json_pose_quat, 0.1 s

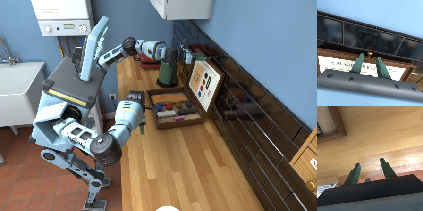R 432 -165 115, 9 2 -100, 18 -98 0, 57. L 800 187 380, 98 14 -11, 14 -99 0, 36. Base. Camera 482 -946 885, 4 79 -62, 100 -2 3
{"right": {"position": [0.432, -0.165, 0.115], "rotation": [0.005, -0.995, -0.090, -0.046], "gripper": 0.057}, "left": {"position": [0.800, 0.187, 0.380], "rotation": [0.045, -0.743, -0.053, -0.666], "gripper": 0.036}, "base": [0.000, 0.000, 0.000]}

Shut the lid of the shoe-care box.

{"left": {"position": [0.805, 0.188, 0.380]}}
